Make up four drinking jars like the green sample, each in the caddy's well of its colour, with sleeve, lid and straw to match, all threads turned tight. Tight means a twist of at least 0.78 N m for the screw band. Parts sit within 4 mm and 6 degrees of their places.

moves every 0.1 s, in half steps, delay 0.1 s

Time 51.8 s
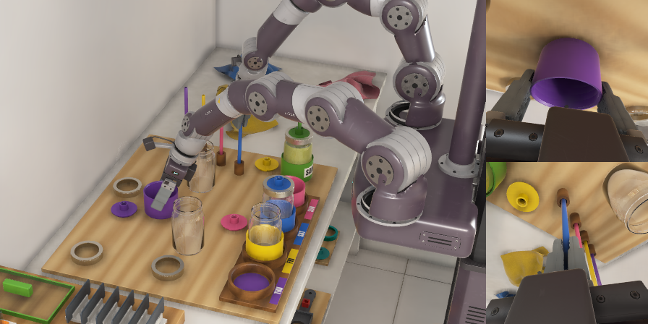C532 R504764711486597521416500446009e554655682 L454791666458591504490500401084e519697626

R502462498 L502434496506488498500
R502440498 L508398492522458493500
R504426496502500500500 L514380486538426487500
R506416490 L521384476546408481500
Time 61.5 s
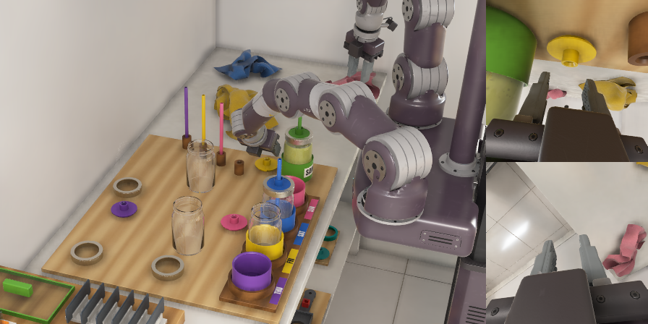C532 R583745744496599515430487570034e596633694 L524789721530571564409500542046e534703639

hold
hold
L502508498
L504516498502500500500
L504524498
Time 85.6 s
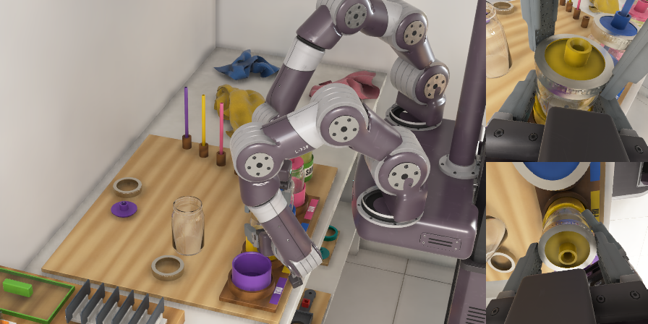C532 R519767619501600500594499466072e553652637 L518778621472534590596500530074e509694566

R500502500500568502514 L502500502500500500500
R502502500500540502500
hold
R502498502
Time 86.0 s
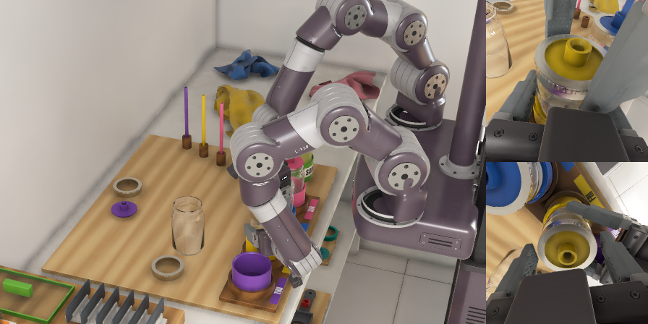C532 R519767619500600500567500425086e553652637 L518778621472534590596500530074e509694566

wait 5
R504498502
hold
hold
hold
R502498500500474500500
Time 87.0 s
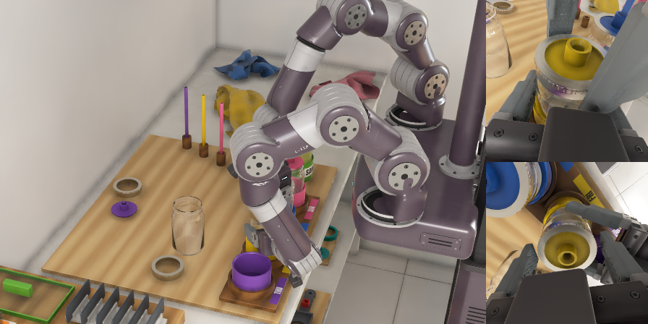C532 R519767619500600500566500425086e553652637 L518778621472534590595500530074e509694566

R502498500500446500500
R502498500500420500500
R502498502500402500500
R502498502500394500500
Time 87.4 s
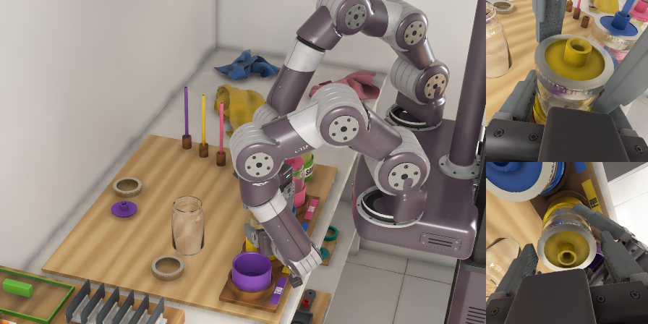C532 R519767619500600500588500452086e553652637 L518778621472534590595500530074e509694566

R502498502502392500500
R502498502502392500500
R504498502500392500500
R504498502500392500500
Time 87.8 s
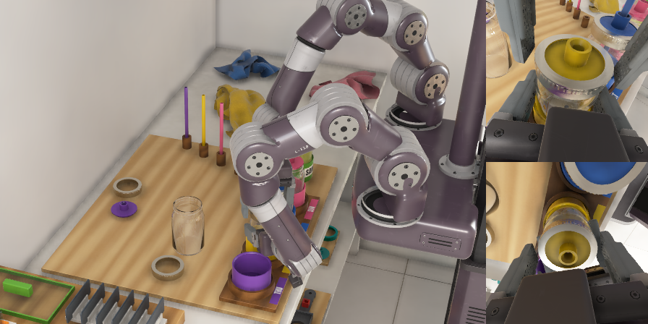C532 R519767619500600500596500527086e553652637 L518778621472534590595500530074e509694566

R502498500502392500500
R502498500502392500500
R502498502500392500500
R502498502500392500500
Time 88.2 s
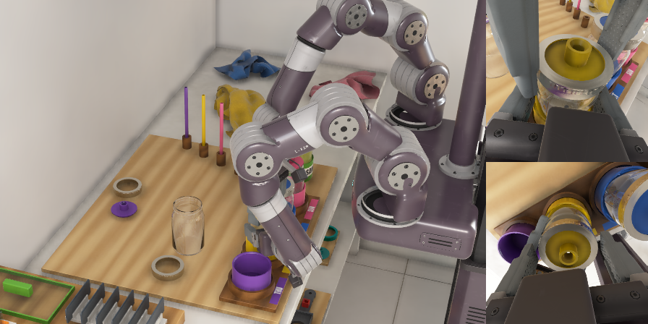C532 R519767619500600500549500587086e554652637 L518778621472534590595500530074e509694566

R502498502502392500500
R504498500502396500500
R504498500502402500500
R502498502500416500500
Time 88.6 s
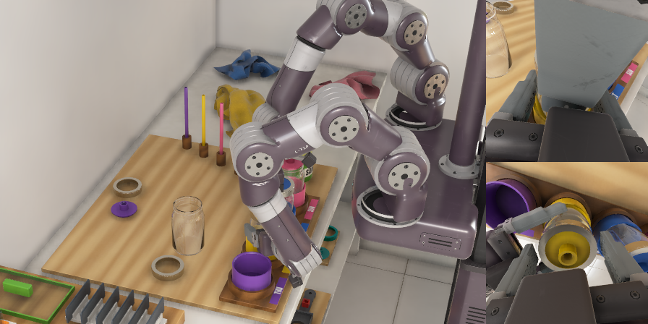C532 R519767619500600500474500597086e554652637 L518778621472534590596500530074e509694566

R502498502500436500474
R504498502500464500500
hold
R504498500500498500500
